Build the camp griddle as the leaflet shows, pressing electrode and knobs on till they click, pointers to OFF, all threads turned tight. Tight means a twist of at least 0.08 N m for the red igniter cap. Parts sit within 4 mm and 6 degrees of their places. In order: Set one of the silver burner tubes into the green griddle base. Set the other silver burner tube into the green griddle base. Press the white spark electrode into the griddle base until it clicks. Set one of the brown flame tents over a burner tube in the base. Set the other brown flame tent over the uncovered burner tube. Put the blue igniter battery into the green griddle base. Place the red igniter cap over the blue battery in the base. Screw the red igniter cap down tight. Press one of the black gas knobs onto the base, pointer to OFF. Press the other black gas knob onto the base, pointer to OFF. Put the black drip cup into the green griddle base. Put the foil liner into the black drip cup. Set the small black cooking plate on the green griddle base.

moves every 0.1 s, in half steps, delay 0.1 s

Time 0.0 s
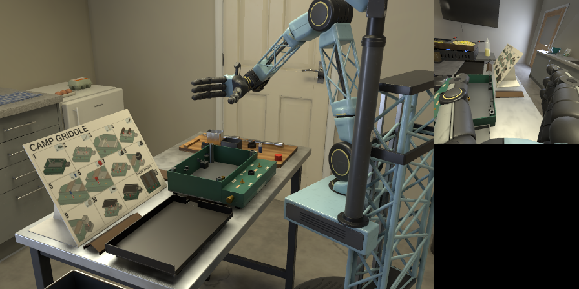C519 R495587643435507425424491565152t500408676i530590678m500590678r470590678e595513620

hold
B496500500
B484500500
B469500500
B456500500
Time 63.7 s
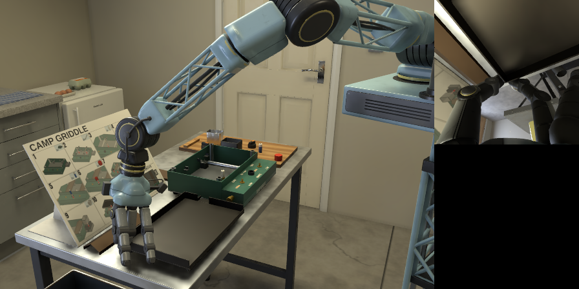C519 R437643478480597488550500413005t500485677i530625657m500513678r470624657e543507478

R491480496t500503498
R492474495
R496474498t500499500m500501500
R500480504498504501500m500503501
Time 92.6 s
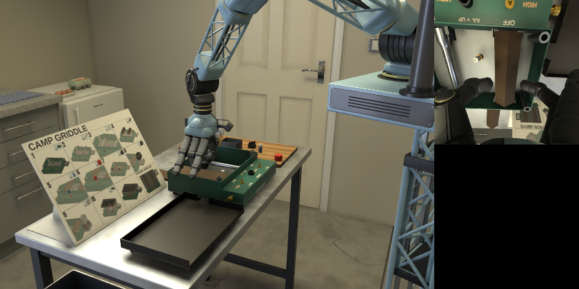C519 R486630571500600499454499411052t500461661i530623658m500537663r470622659e535478506

R500472500
R500450500498502501500
R499434503500504504500
R498434508503512512500
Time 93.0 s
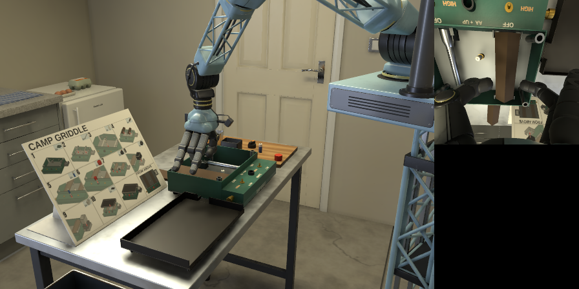C519 R486624570499600499454499411052t500461661i530623659m500537663r470622659e537474506

R495446508503520524500
R492466510501528529500
R490484515501534532500e521446539
R489494516499536533500t500498503m500502503e514440566
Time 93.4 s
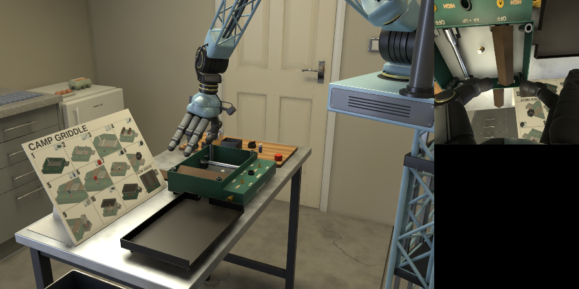C519 R485612572484599501443492418052t500461661i530623659m500537663r470622659e544462506

R490496515496534528500t500496507m500505507e508444579
R492496514494532525500e502468555
R489500513493530523500e497498511
R488502512490530522500m500500502e494520478
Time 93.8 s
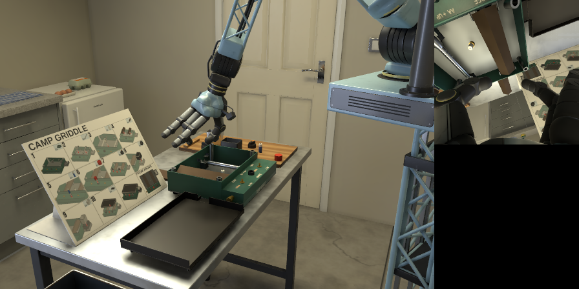C519 R482611576465593506427477436060t500458666i530623659m500541669r470622659e547451520

R484502516485538525500m500500501e488532468
R481502523481546530500
R477504528475554532500t500499500
R472506531466560532500
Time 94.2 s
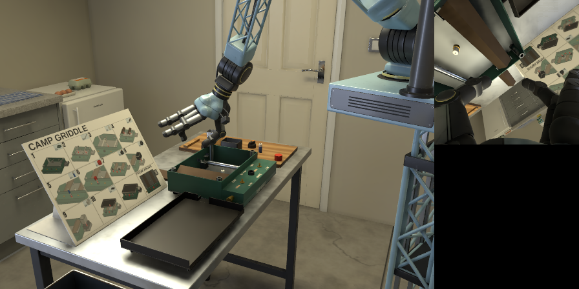C519 R478612579450586509418457462062t500457668i530623659m500542671r470622659e544457515

R469508535460564531500e468524533
R468512536455564527500e470516551
R467512534452564522500e474504574
R466512537449562516500e479492594
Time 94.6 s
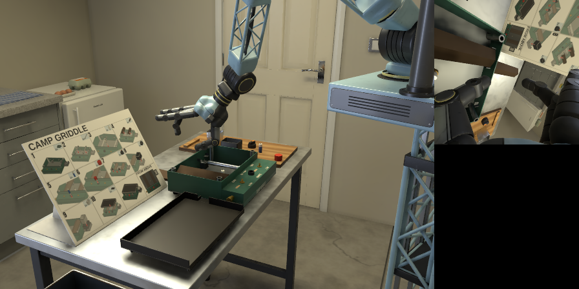C519 R472613587437577513425436515063t500456669i530623659m500542671r470622659e538461523

R468512536448560510500e484486603
R467512531451556504500
R470512527455552499500
R474512527459548494500
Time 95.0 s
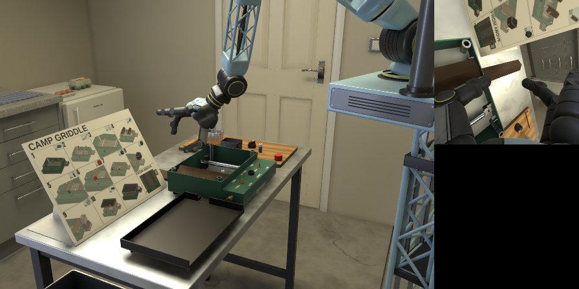C519 R465616594437576513450446568063t500456669i530623659m500542671r470622659e535459543

R476512526463546492500
R475512524466544490500
R477516523468542486500
R478516522469542483500
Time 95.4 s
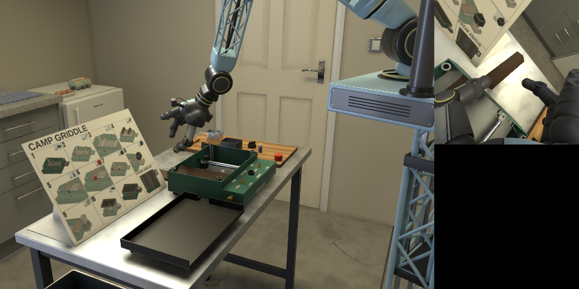C519 R459619600445582512478471593063t500456669i530623659m500542671r470622659e536457565

R475518524470546481500
R471522526468552475500
R470530527471556466500
R471536529475554462500e477568563
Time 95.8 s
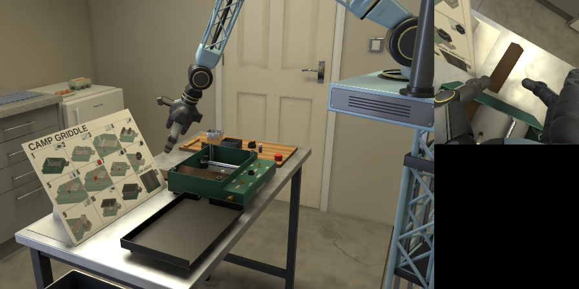C519 R454624605461592509511495599063t500456669i530623659m500542671r470622659e538460586

R473542521479548461500e465582539
R480546517486540464500e461586521
R487544513491528470500
R492532507495516480500
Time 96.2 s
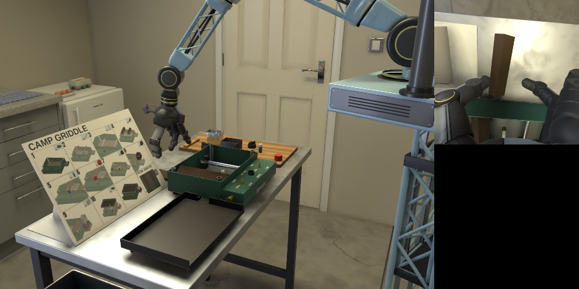C519 R449633610490599502546503589063t500456669i530623659m500542671r470622659e531477595

R497518502498506489500
hold
R502502499
hold
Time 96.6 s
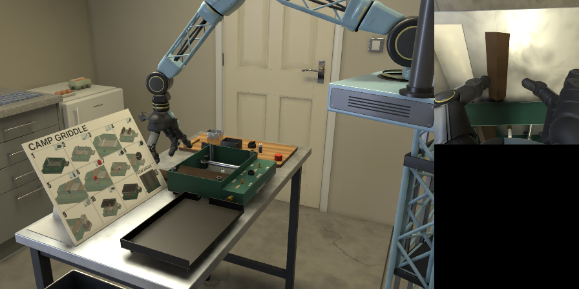C519 R448637611500600500553500585063t500456669i530623659m500542671r470622659e528485596

hold
R500508500
R499518498
R498532497
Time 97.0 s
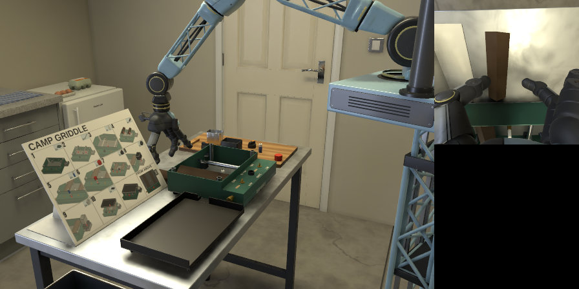C519 R448638611500600500553500585063t500456669i530623659m500542671r470622659e527486596

R497538495
R501536497
R502524503
R507512512
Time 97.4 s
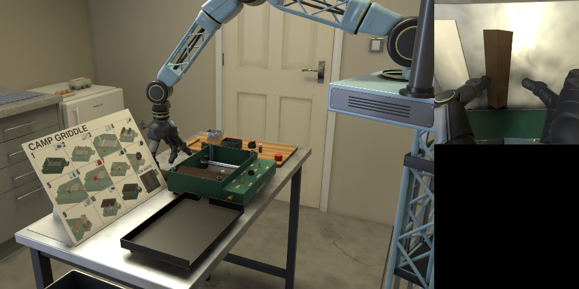C519 R448646610500600500552500585063t500456669i530623659m500542671r470622659e525491595

R512506516
R513502518
R511500519t500501500
R512500521
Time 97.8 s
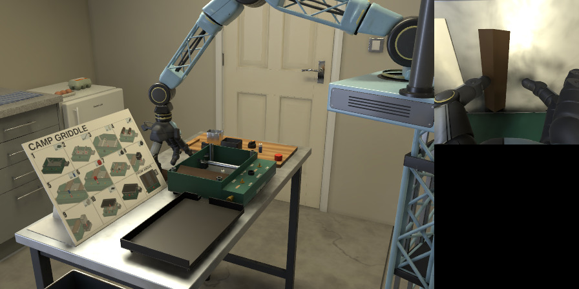C519 R450647613500600500553500585063t500455669i530623659m500542671r470622659e526492597

R512500521500502500500
R510500517
R507500512
R501496502t500501500
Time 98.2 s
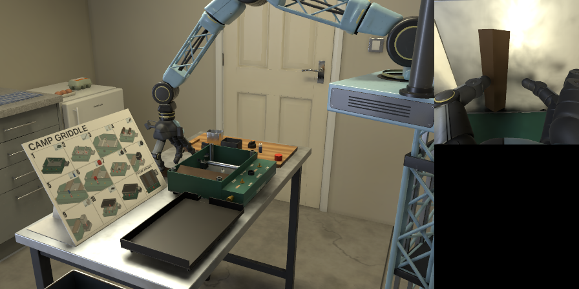C519 R452647617500600500553500585063t500456669i530623659m500542671r470622659e527491600

R495490491
R489484481
R485480474
R486482476
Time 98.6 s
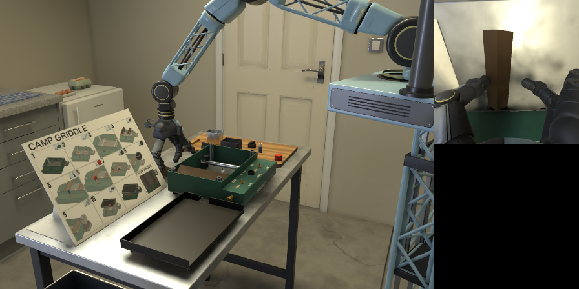C519 R451645615500600500553500585062t500456669i530623659m500542671r470622659e527490599

R491488485
R496494493
hold
hold
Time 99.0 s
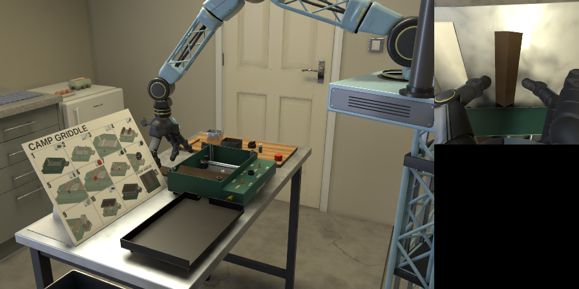C519 R449643612500600500553500585062t500456669i530623659m500542671r470622659e526489596

hold
R502508499
R502518499
R500528500
R498532501
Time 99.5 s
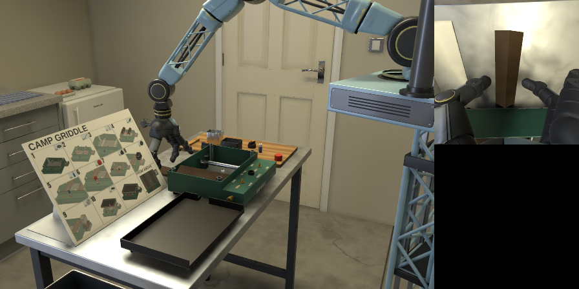C519 R449645612500600500553500585062t500456669i530623659m500542671r470622659e526490596

R500526500
R502516499
hold
hold
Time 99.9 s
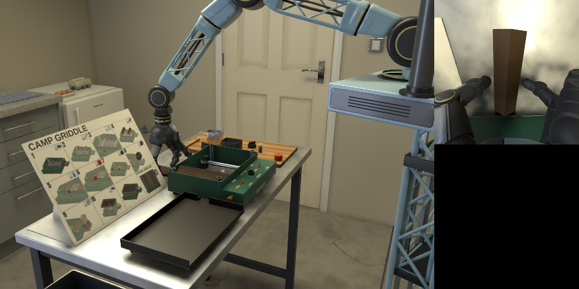C519 R449650612500600500553500585062t500456669i530623659m500542671r470622659e524494596

hold
R500506500t500503495i500502498m500496495r500503498e501506509
R500512500t500507489m500493489
R501514502t500510490m500490490
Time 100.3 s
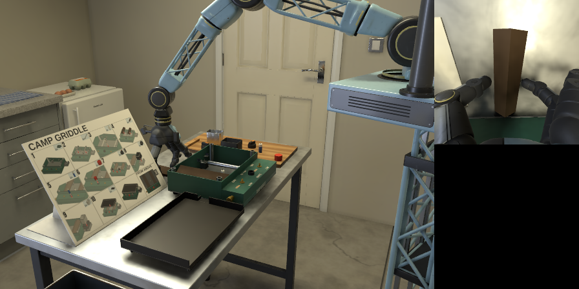C519 R449651611500600500553500585058t500458667i530622659m500539668r470623658e524495596

R501510502t500509493m500490494
Rt500506497m500501500
Rt500500505i500502498m500497499r500499501
R502502499t500494509i500499500m500496499r500495505
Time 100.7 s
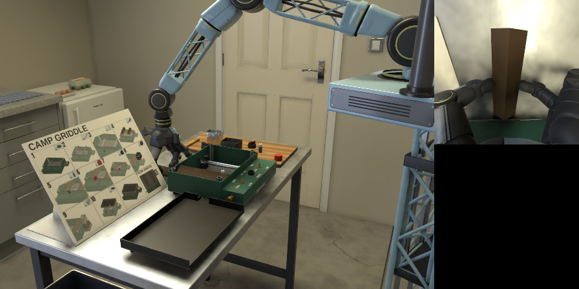C519 R449652612500600500553500585044t500467658i530622660m500534661r470624657e524496597

Ri500498501r500493506
R503502501t500497503i500499501m500494497r500493506
Rt500503497i500501499m500494498r500496503
R500500500t500506494m500494498r500496503
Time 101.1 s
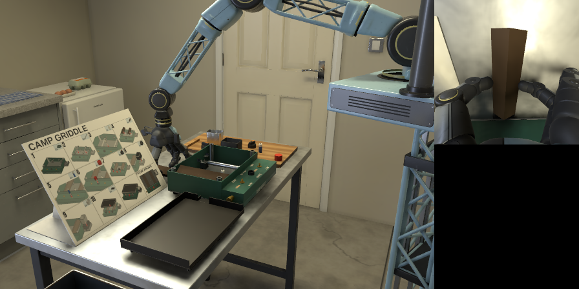C519 R449652612499600500553500585048t500461665i530616664m500532660r470618663e524496597

R500498500i500500499m500493498r500496503
R500496500t500506496i500496503r500495504
Ri500493505m500492498r500495504
R500496500i500492505m500491497
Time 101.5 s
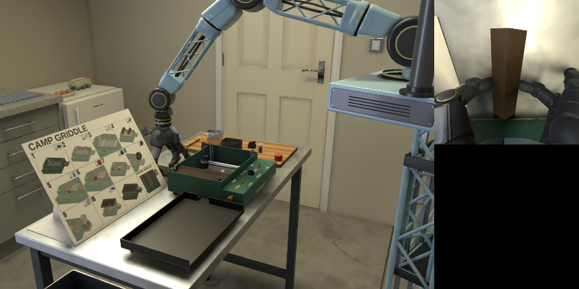C519 R449652612500600500553500585046t500463660i530616664m500532660r470613666e524496597

Rt500505498i500493504m500490497r500498501
R500494500t500507497i500493504m500489496
R500492500i500493504r500499500
R500484500t500508496i500494504m500488496r500495503
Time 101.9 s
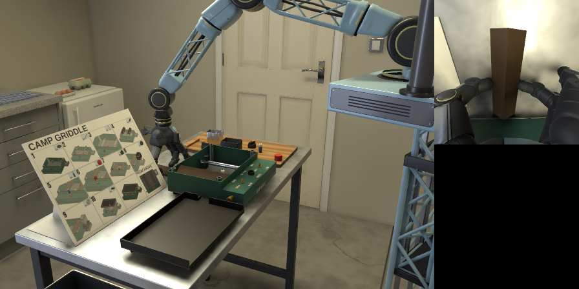C519 R449651612500600500553500585046t500463660i530607670m500532661r470610668e524495597

R502472499t500509496i500494504r500493504
R501452502i500494503m500486495r500492505
R503434501t500509496r500493504
R512420500500498500500i500496502r500494503
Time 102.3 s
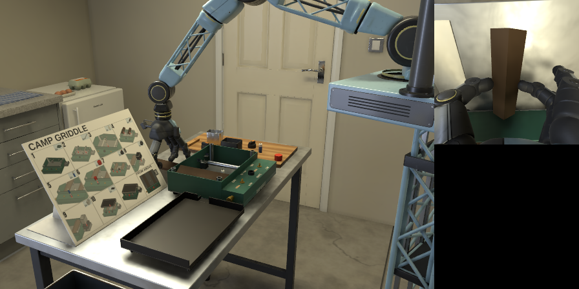C519 R449644612500600500553500585046t500463660i530599674m500532661r470603673e526490596

R526416496
R552422494499498498500i500497501r500497501
R579434492499496498500r500496501
R606452490499494498500e555414507
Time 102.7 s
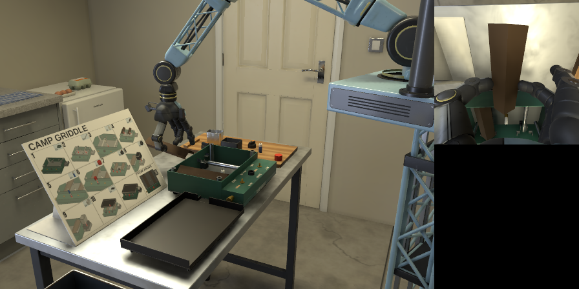C519 R456627611499600500552500585046t500462660i530595676m500532661r470598675e532474595

R622470485499494498500e555422507
R626488485e549436504
R625500486499496498500t500508496m500489495e541448503
R616508487499494498500t500501501i500525485m500507504r500524486e533460504
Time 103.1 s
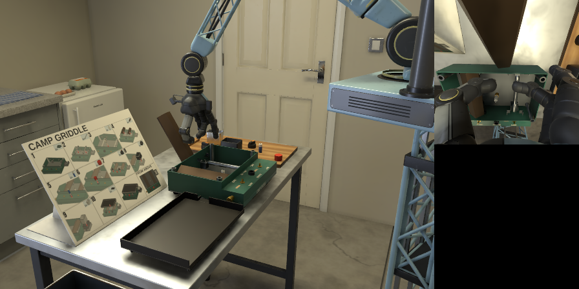C519 R481621608499600500549500587026t500470657i530594676m500519656r470595676e544457595

R603514490499494498500i500524486m500509504e523474503
R561512494i500521487m500509504r500521487e511490503
R520506498i500512491r500512491e502500503
R500502500501500497500i500508493r500508494e498504501
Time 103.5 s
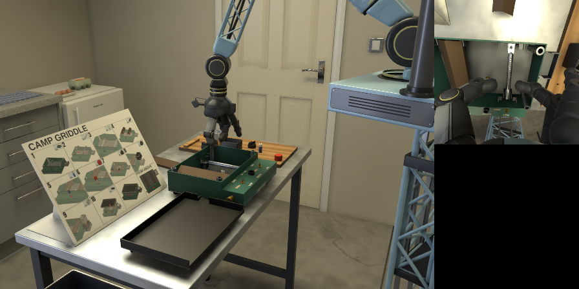C519 R498623605499600500546501589033t500470658i530618662m500527660r470618662e549450596

Re498504501
Ri500503498
hold
R500498500t500498500m500502500
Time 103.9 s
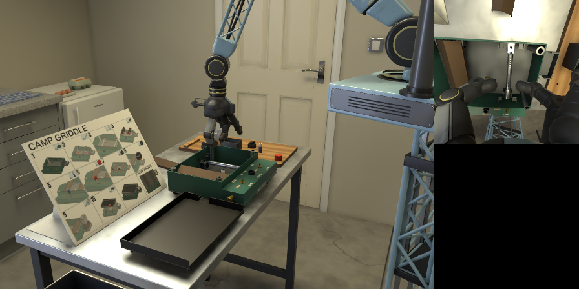C519 R498623605500600500546500589034t500470658i530625656m500527660r470625657e549451596

R500492500502500503500t500495500m500506500
R497486502503500510500t500491503m500509503
R487482505506502522500t500489508m500511508
R477482512511502533500t500490510m500510510
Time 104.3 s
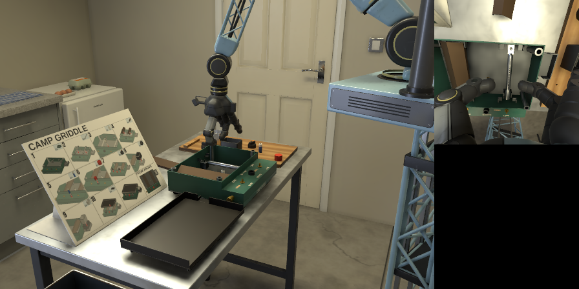C519 R497621606495600502546500589046t500465659i530625657m500534662r470625657e550449594

R464488517516504542500
R451492523517506548500
R432500531514506547500m500500501
R417506540512506544500
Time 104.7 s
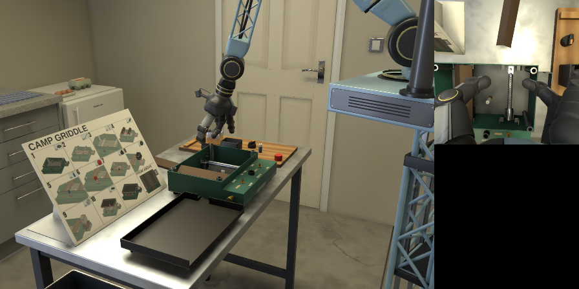C519 R488619610465593513548506588063t500456669i530625657m500542670r470625657e549446585

R402514547507508531500
R396522548501510513500e461554516
R400526548493508492500e474552541
R409528543489506478500
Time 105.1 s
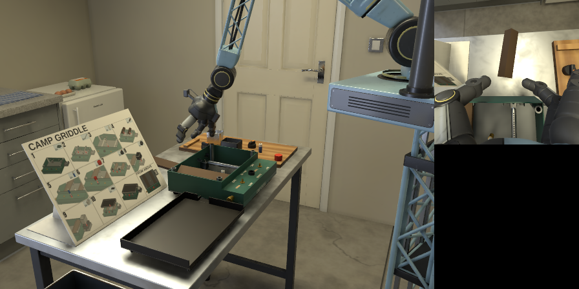C519 R467623620452586518552511585063t500456669i530625657m500542670r470625657e541455585

R421526540487506470500
R437526531487506466500
R445526526486504464500
R454528521486504464500
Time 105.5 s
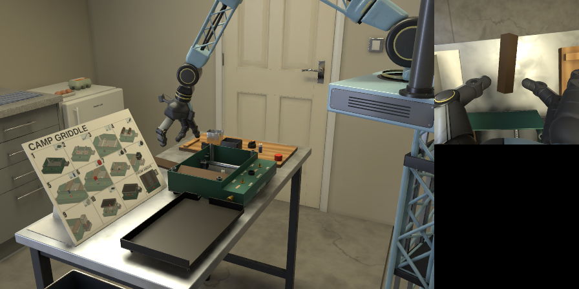C519 R452629628474596511558507582062t500456669i530625657m500542670r470625657e538468599

R463532520486504464500
R475532513487502470500
R485524506491500482500
R495514503497500490500
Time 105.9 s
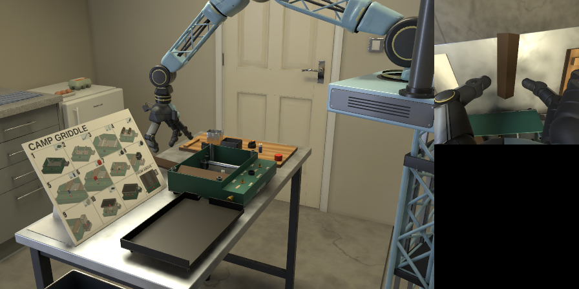C519 R445635631497600501560501580062t500456669i530625657m500542670r470625657e532488607

hold
hold
hold
R500508500
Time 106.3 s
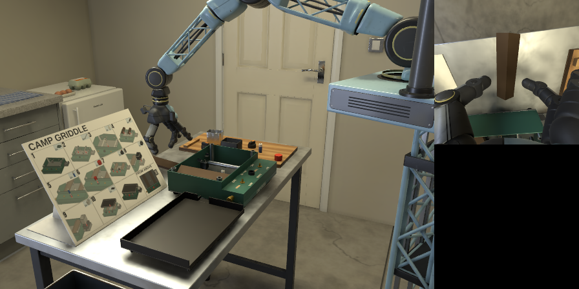C519 R445636632500600500560500580062t500456669i530625657m500542670r470625657e530492608

R500518500500498500500
R500536500
R500546500
R500548500
